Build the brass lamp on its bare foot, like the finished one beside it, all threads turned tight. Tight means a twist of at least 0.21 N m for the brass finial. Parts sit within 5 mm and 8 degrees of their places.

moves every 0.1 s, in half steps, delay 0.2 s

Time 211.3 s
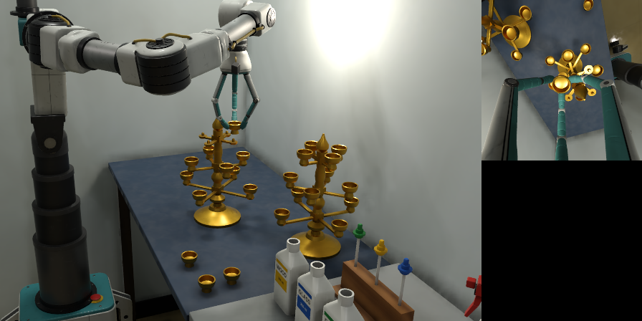C521 R498610599500600500412500548032t500476698i519511699m481511699e462555520

R497510502
R498524501
R497534499
R498532501499500498500t500506499i491494497m508496497
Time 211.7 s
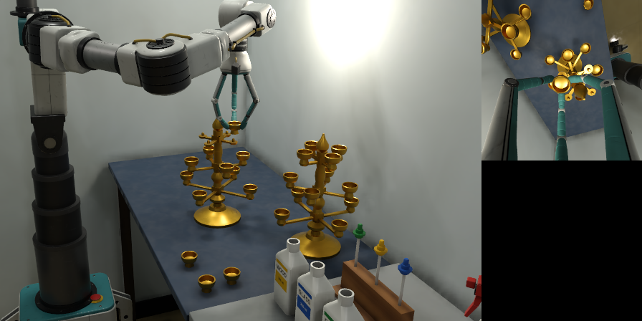C521 R498611599500600500412500547032t500476698i519511698m481510699e462555520

R497522502t500502499i497498499m503499499
Rt500499500i501500500m499500500
Rt500498500i502501500m498501500
Rt500498500i503501500m497501500
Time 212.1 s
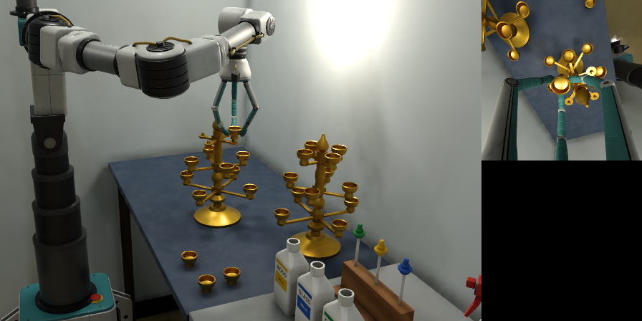C521 R498615599500600500412500547031t500476698i518511698m482510698e461557520

Rt500497500i503502500m497502500
Rt500494500i506504500m493504500
Rt500495501i506504501m493504501
Rt500497501i505503501m495503501
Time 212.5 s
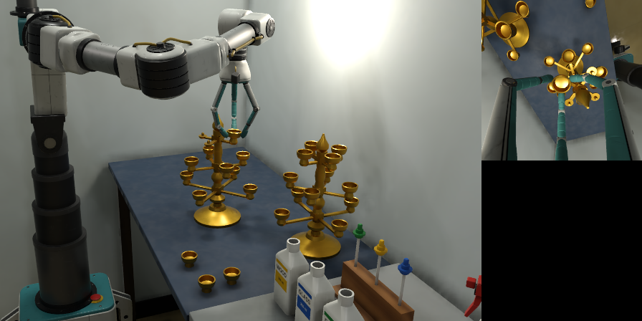C521 R498616599500600500412500547040t500472698i522513698m478512698e461557520

Rt500498501m497502501
hold
Ri501500500
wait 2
R497472499i501501500
R497446492500498500500t500499500
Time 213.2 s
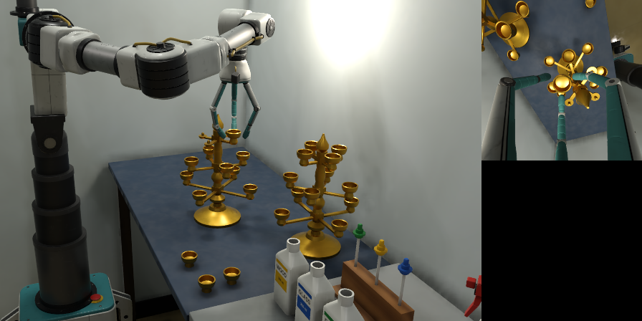C521 R498616599500600500412500547053t500467700i529516699m471516699e461557520

R497432459500490500500
R498438420500482500500
R497472382500476500500
R500508361500474500500
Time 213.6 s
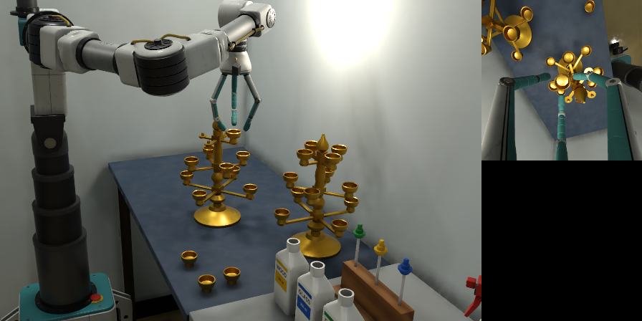C521 R498609596500600500411500545055t500466700i529517699m471516699e461555519

R499546355500472500500
R500568357500470500500
R499586362498470501500
R498596370497470499500
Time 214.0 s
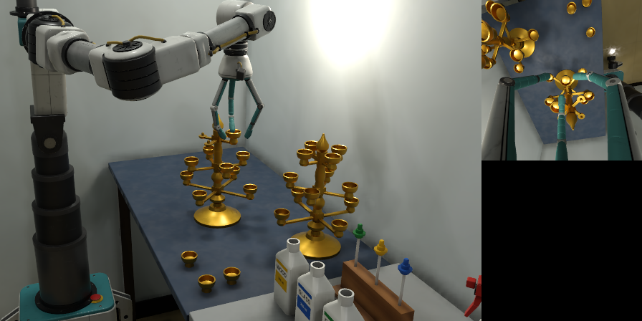C521 R499611575500600501405500532055t500466700i529517699m471516699e449555506

R500604376497470499500
R499610381499470498500
R499616386499470498500
R499620388499470498500
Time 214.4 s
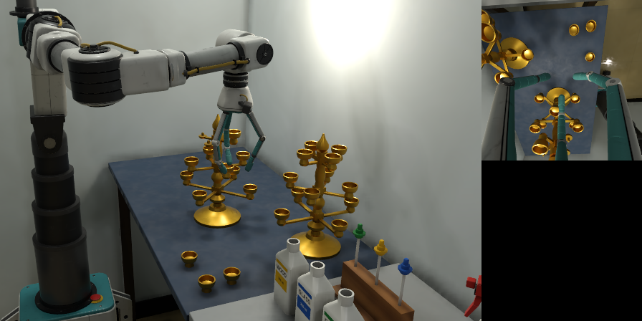C521 R499626554499600500401499516055t500466700i529517699m471516699e434555496

R499624393499470498500
R500626397499470498500
R499628403499470498500
R499626410499470498500
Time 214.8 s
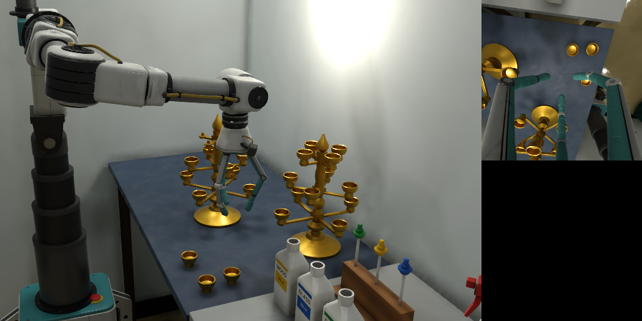C521 R499646537500600500400500499055t500466700i529517699m471516699e425555491

R498612427499476498500
R497588445499480498500
R497554466
hold
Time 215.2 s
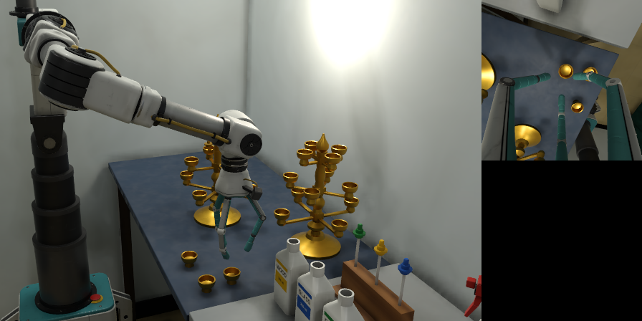C521 R499665523500600500401500484055t500466700i529517699m471516699e424556491

R498508494
hold
hold
hold
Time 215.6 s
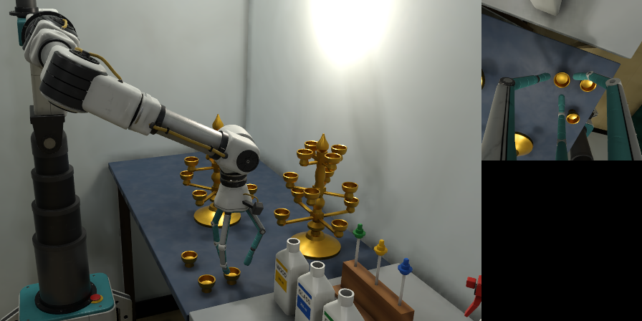C521 R499671520500600500402500480055t500466700i529517699m471516699e425557491

R497520502
R496542505t500503500i498499500m503499500
R495544503t500505500i496498500m504498500
R498530504502500499500t500505500i496498500m504498500
Rt500505500i496497500m504497500
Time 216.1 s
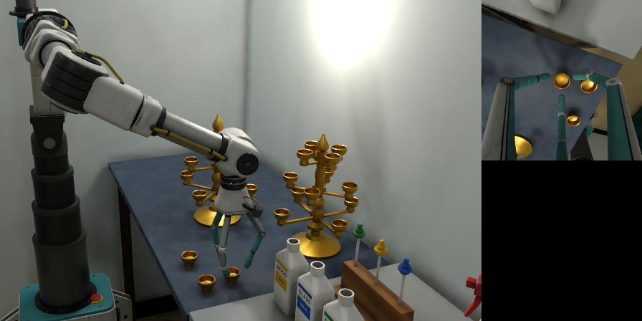C521 R499673520500600499402500480054t500467700i529517699m472516699e426557491

Rt500505500i496497500m504498500
R497498502500500500500i496498500
Rt500505499i495497499m505497499
Rt500509497i490494497m511494497
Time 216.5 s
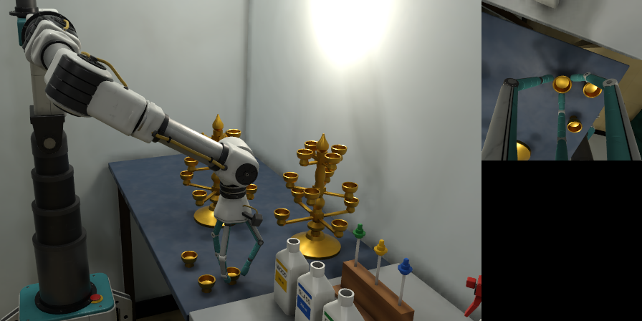C521 R499677520500600500402500480040t500474700i524513699m477513699e427559492

R498492501t500510497i488493496m512493496
R498476501
R498456501i489493497m510494497
R497438502
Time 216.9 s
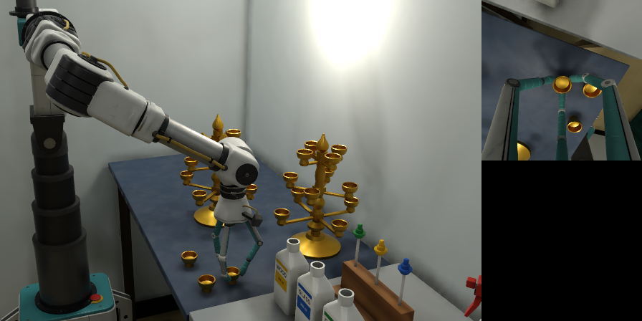C521 R499677520500600500402500480032t500478699i520512699m481511699e427559492

R497430502
R497446502t500509498i488492497m511493497
R498466501i487492496m512493496
hold
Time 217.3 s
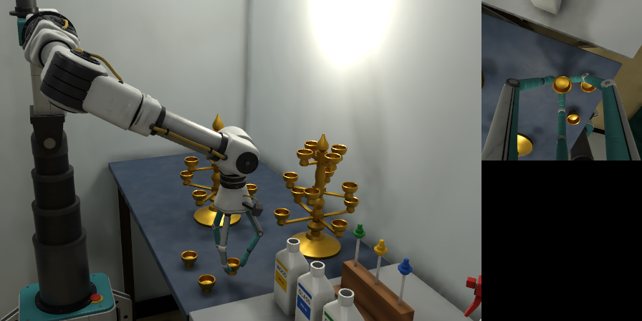C521 R499670520500600500402500480032t500478699i520512699m481511699e424556491

R498492501
hold
hold
R481470500
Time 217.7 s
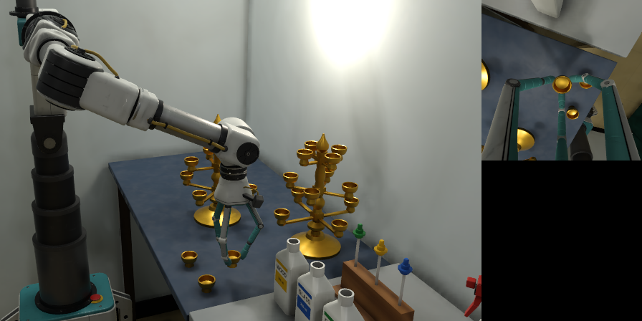C521 R499666520500600500402500480032t500478699i520512699m481511699e423555490

R463440502
R441406512
R428384528
R422376549500498500500
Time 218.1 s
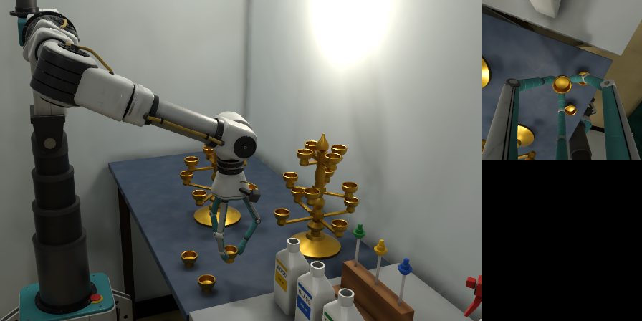C521 R496661520500600500402500480032t500478699i520512699m481511699e421554489

R419374567501496502500
R422380585501494502500
R426386599501492502500e476488496
R432396611499492503500e500504500
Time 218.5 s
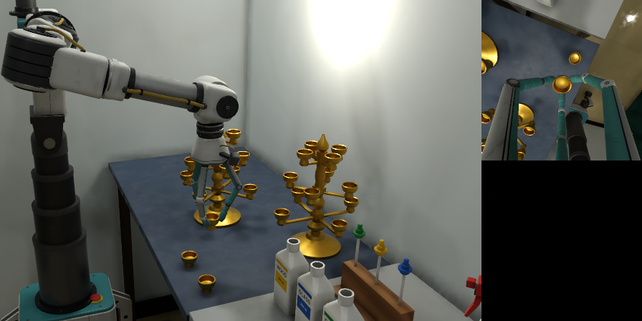C521 R485642528501600500402501479032t500478699i520512699m481511699e410546486

R437402620499490503500i488491496
R443410628499490503500
R448416632500490500500
R454422638500490500500
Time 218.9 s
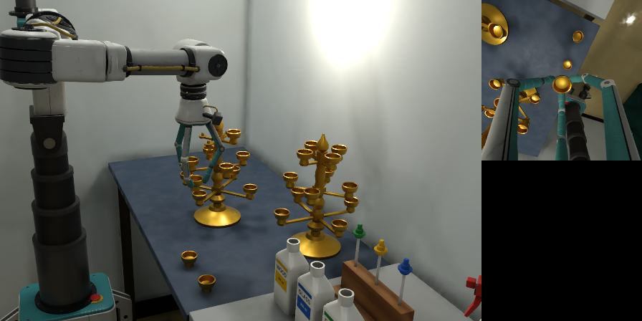C521 R475626545500600500403500475032t500478699i520512699m481511699e408546485

R458428644500492500500
R466436649501492502500
R474442653501492502500
R483450657501490502500e656544604
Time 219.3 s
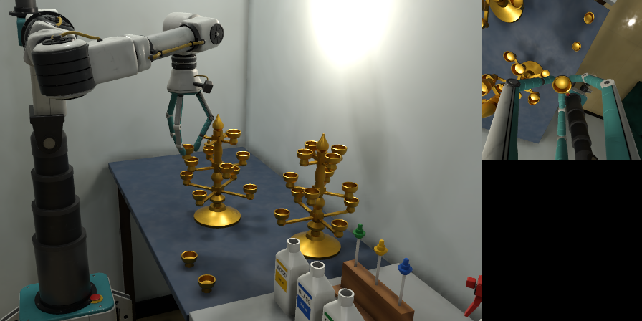C521 R468614567501600500405500470032t500478699i520511699m482511699e422551490

R494460659500492500500e655534628
R515476658500494500500e641522635
R532492648e615506625
R547510615e577504593
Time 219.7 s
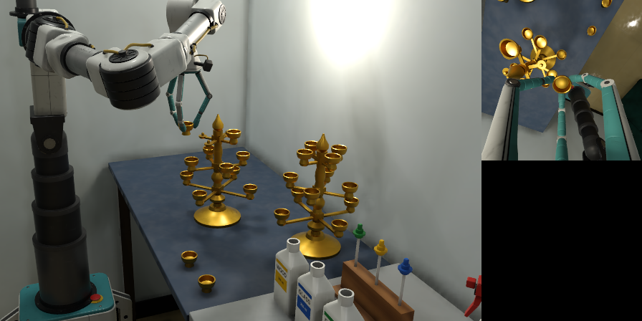C521 R466607591500600500406500465032t500478699i520511699m482511699e448559506

R549518578e545502561
R536516541
R519508518
hold
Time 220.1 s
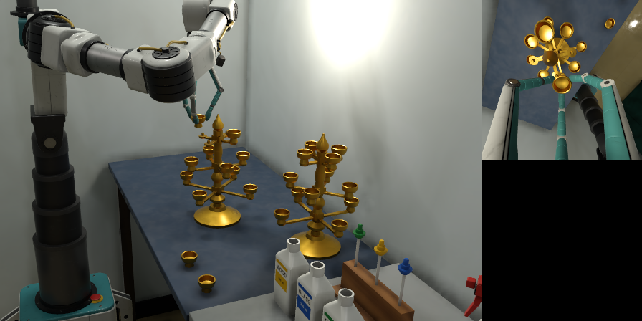C521 R474609609499600500406499465032t500478699i520511699m482511699e464560524

hold
hold
hold
R497512502
R497524502
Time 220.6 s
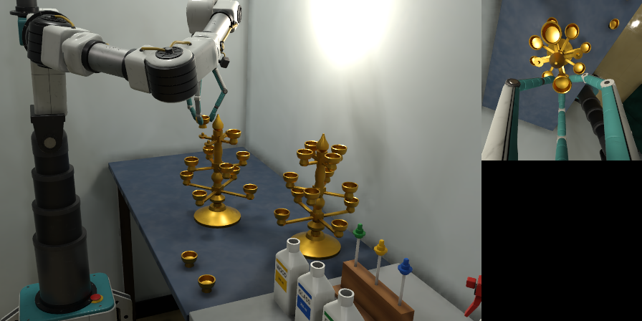C521 R476610610500600500407500464032t500478699i520511699m482511699e465560526

R497534502
R498532501t500507499i490494497m509496498
R497522499t500502499i497498499m503498499
Rt500499500i501500500m499500500
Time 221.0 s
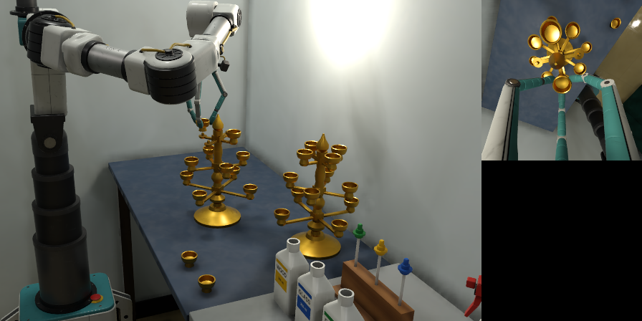C521 R476613610500600500407500465032t500478699i520511699m482511699e465561525

Rt500499500i501501500m499501500
R497500502t500499500i501501500m499501500
Rt500498500i502501500m498501500
R497498502t500494500i505502500m495503500
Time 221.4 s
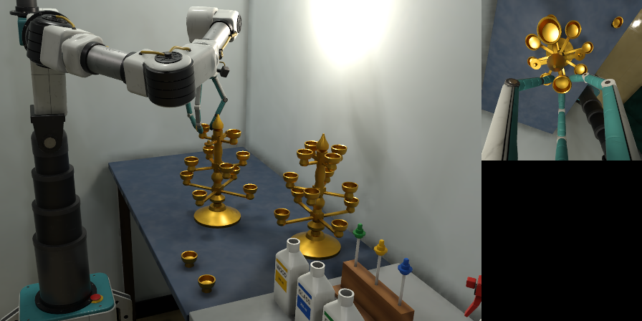C521 R476616610500600500407500465035t500476699i522512699m480512699e464562525

Rt500492500i506503500m493504500
Rm494503500
Ri502502500
Ri501501500
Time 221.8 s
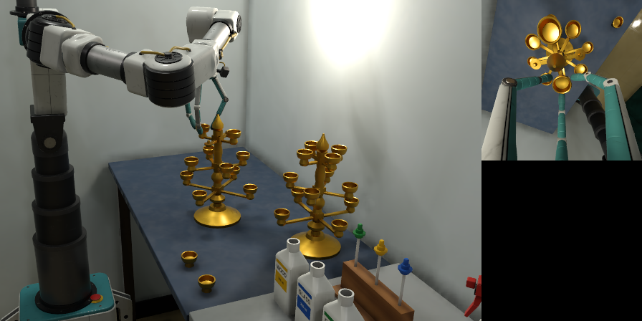C521 R476616610500600500407500465047t500470699i526515699m475515699e464563525

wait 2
R497470502t500499500m499501500
R492442498
R476414482e492458484
R457408456e473444458
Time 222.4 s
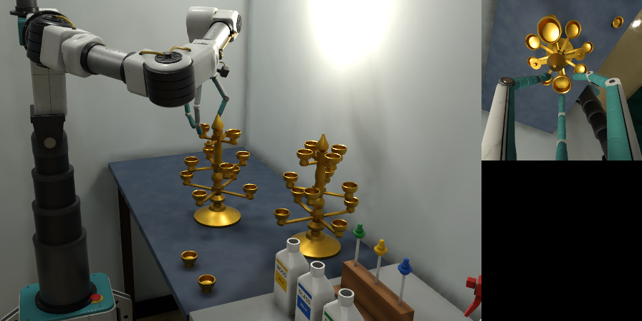C521 R476615610500600500407500464053t500467699i529517699m471516699e464562525

R449448421499502498500e440460420
R449502390500504500500e402482387
R458556374498510501500
R468588370498516501500
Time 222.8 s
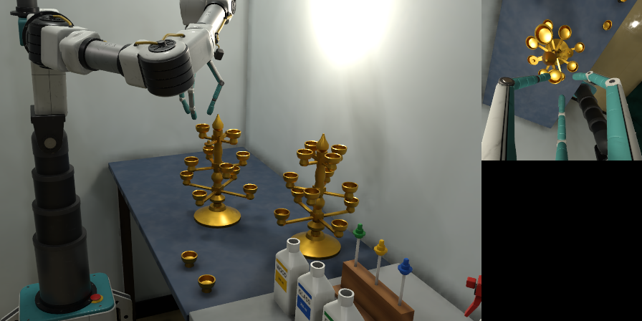C521 R471603605501600500406501465054t500466699i529517699m471517699e462555520

R476606375498520501500
R482616381500522500500
R488620383500522500500
R493624387499522498500
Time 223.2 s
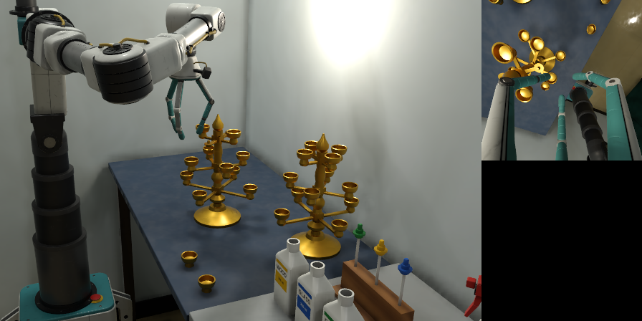C521 R466614585500600500404500471054t500466699i529517699m471517699e442556501

R497626390499522498500
R500628390499522498500
R504630392500522500500e429478475
R508630392500522500500e445486481
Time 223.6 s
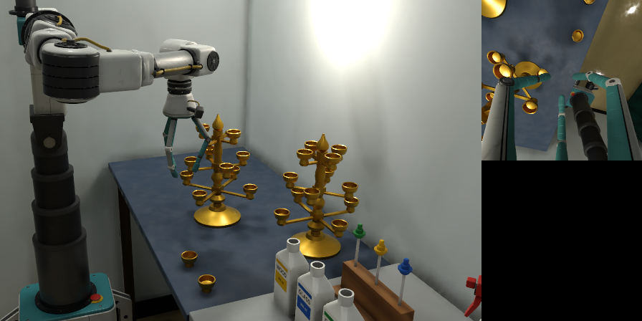C521 R465634567500600500401500483054t500466699i529517699m471517699e422552490

R515630395499518498500
R523624399499512498500
R530604418
R536578438
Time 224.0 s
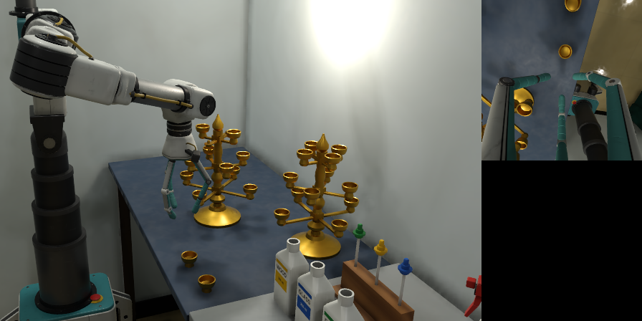C521 R466655550500600501400500495054t500466699i529517699m471517699e413550486

R529546464
hold
hold
hold
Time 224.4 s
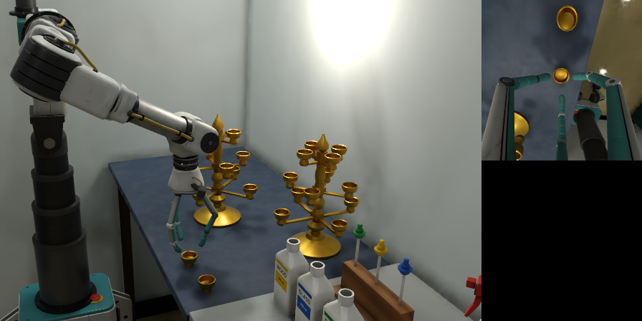C521 R471670538500600500400500498054t500466699i529517699m471517699e415551487

hold
hold
R497520502
R497542502t500502500i498499500m502499500
R497544502t500508500i496498500m506496500
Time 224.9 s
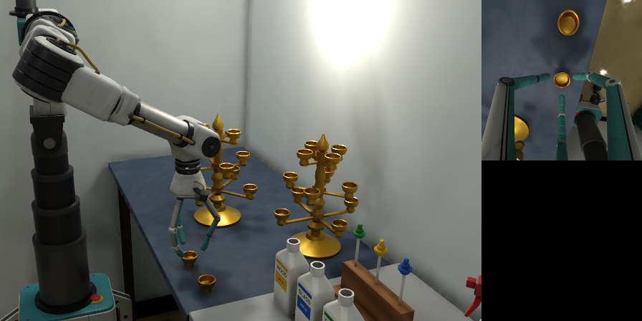C521 R472671538500600500400500498054t500466699i529517699m471517699e415551487

R499530503t500504500i496498500m503498500
Rt500504500i496498500m503498500
Rt500503500i496498500m503498500
Ri497498500
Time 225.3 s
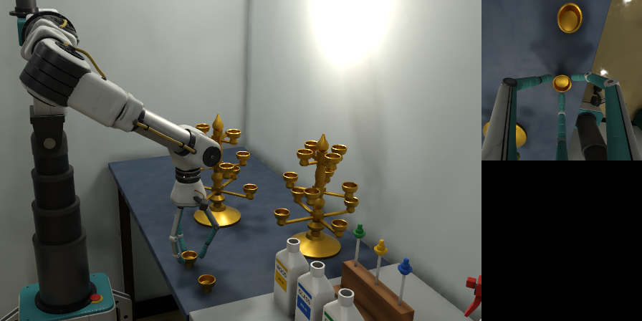C521 R472677538500600500400500498044t500472699i525515699m475514699e418553488

Rt500502500i497498500m503498500
Rt500506499i491495498m508496498
Rt500511497i486492496m513493496
Rt500508498i489494497m510494497
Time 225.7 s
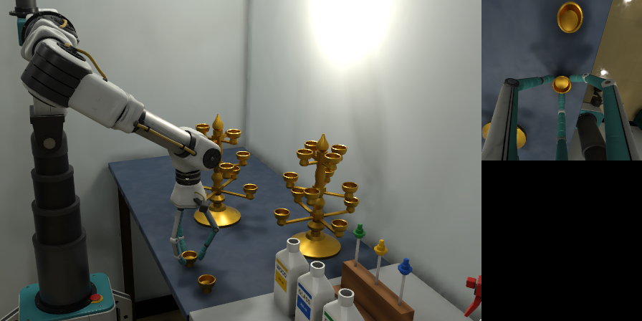C521 R472677538500600500400500498037t500475699i521513699m478512699e418553488

R497494502
R497476502i490493496
R497456502
R498438501
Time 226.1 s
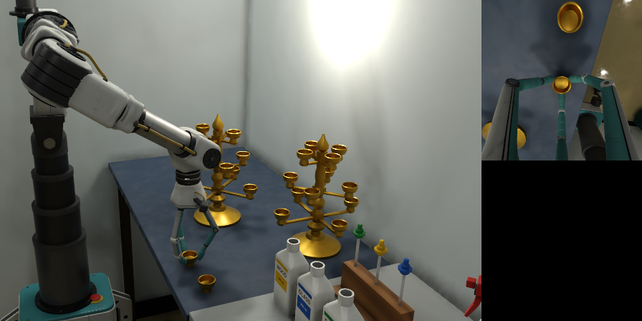C521 R472677538500600500400500498033t500477699i519512699m480511698e418553488

R496430501
R497446502t500509498i489493497m511494497
Rm512494497
hold
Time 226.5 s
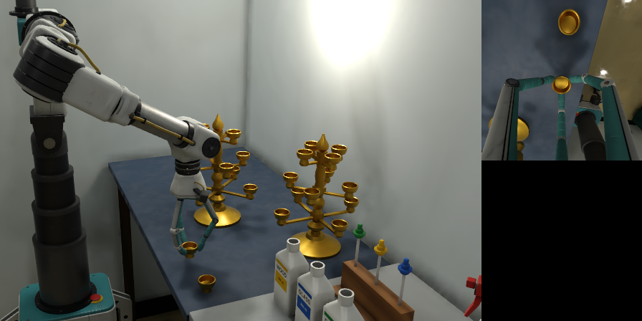C521 R472670538500600500400500498033t500477699i519512699m480511698e415551487

Ri488492496
hold
hold
R499464510
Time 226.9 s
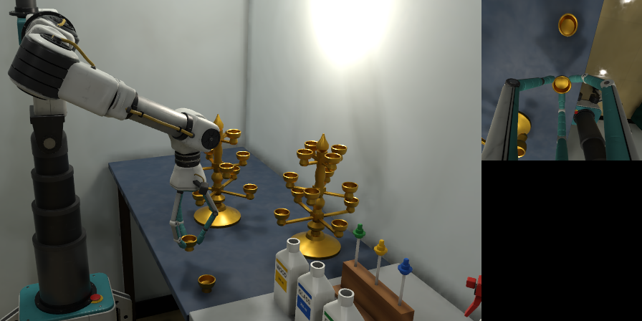C521 R472666538500600500400500498032t500478699i520512699m481511699e413550487

R501428523
R504388543
R505366559
R507356577
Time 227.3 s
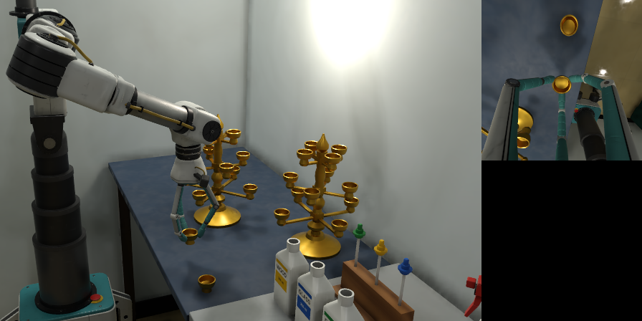C521 R473660540500600500400500498032t500478699i520511699m481511699e413549486

R511354591
R511360605
R512366614
R514376624
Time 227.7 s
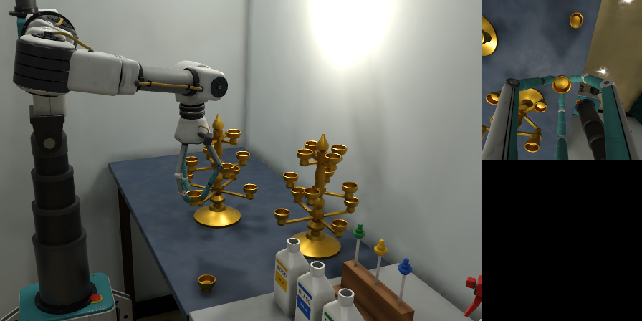C521 R475638551501600500400501498032t500478699i520511699m481511699e414549487

R515388633500502500500e624534562
R516402642e636528581
R519416646e637522597
R516438631m510493497e619516594
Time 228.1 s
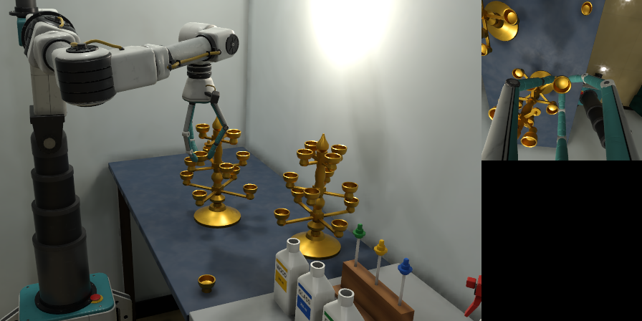C521 R477620571500600500400500498032t500478699i520511699m481511699e430555493

R511460608e589510578
R505480571500500500500
hold
hold
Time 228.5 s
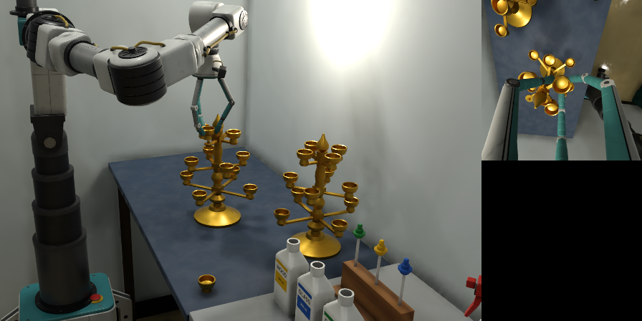C521 R480611591500600500400500499032t500477699i520511699m481511699e451558508

hold
hold
R498510501
R498524501
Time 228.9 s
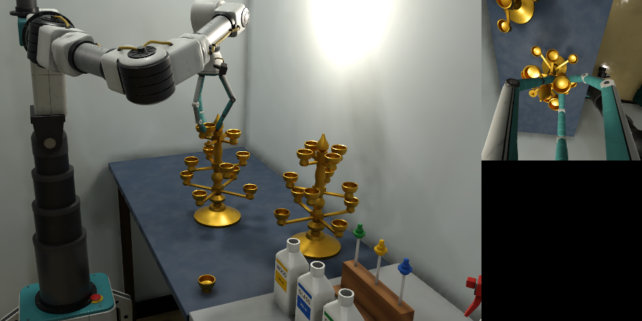C521 R481610593500600500400500498032t500477699i520511699m481511699e454558512

R497532499
R497532499t500507498i491495497m508495497
Rt500502499i497498499m503498499
R498510501t500499500i501500500m499500500
